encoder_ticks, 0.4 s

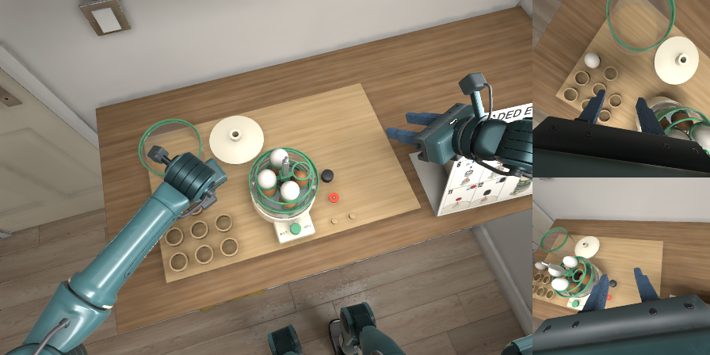R joints 114 62 -98 119 -102 60 42, 518 -198 1158, 67 26 -70, 37 -93 0, 44. L joints 107 42 -105 95 -92 81 75, 541 225 1047, 25 9 -96, 39 -92 2, 55. Torso joints 422. Base. Camera 293 134 1682, 35 -8 -93, -28 -96 -2
3349,2750,935,3398,885,2729,2526,44,3269,2530,854,3125,1000,2969,2902,55,422,0,0,2048

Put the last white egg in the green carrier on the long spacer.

3350,2750,935,3398,885,2729,2526,44,3185,2567,840,2977,1030,2946,2844,55,422,0,0,2048
